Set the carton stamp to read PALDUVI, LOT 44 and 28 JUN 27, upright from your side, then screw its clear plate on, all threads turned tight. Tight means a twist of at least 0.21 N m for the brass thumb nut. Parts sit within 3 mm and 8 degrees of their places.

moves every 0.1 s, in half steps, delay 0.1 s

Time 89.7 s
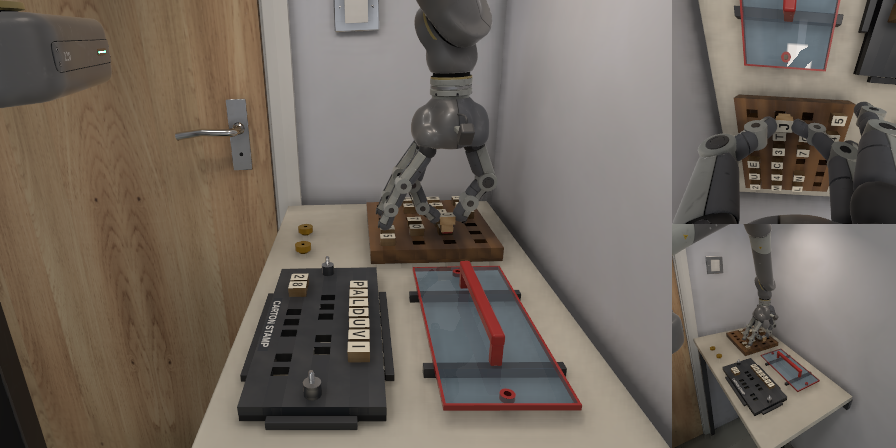C521 R541568439501600500400501502018t500478675i530599675m500520677r470599675e492423398

R409482426500502502500e461438472
R404490420i500498500r500498501
R400496419
R400500417
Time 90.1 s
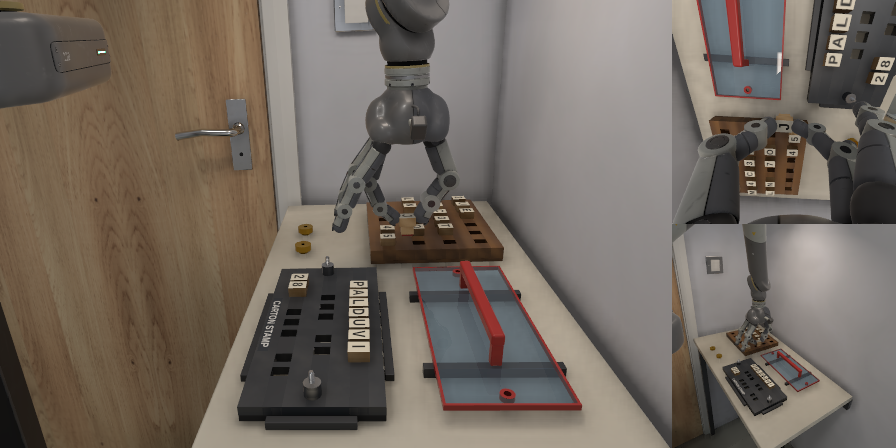C521 R521564423501600500400501503018t500478675i530598675m500520677r470598675e483409391

R398504417i500498501r500498501
R400508419
R407514426500502502500
R419522434
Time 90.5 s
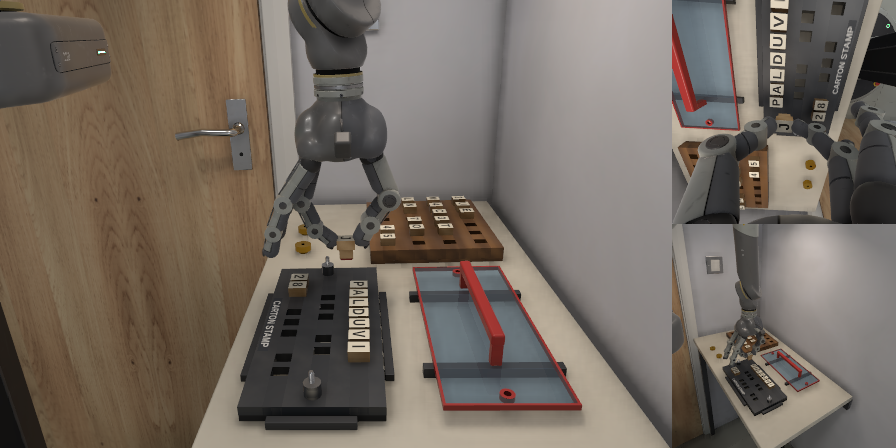C521 R499565405501600500400501503018t500478675i530595676m500520677r470595676e475400388

R440528451
R461532468498500502500
R481532485
R494526496
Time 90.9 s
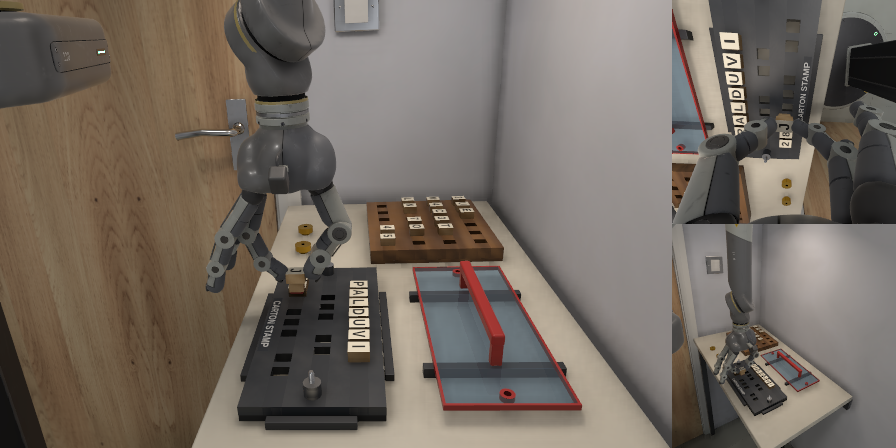C521 R484571393500600501400500504018t500478675i530595676m500520677r470595677e478404397

R500514498
hold
hold
hold
